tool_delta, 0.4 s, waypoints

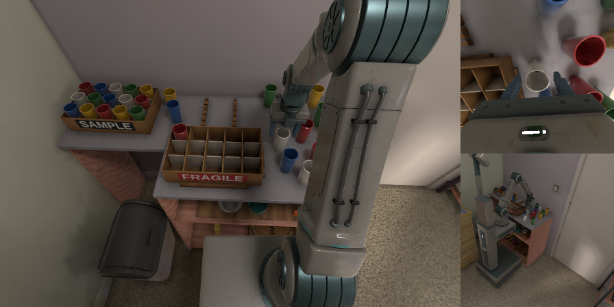R 182 597 513, 0 100 1, 100 0 -4, 67. Base. Head 0 54. Camera 685, 0 81 58, 100 0 0

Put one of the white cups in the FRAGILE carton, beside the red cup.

R500500500501500499476 B500500500 E501500
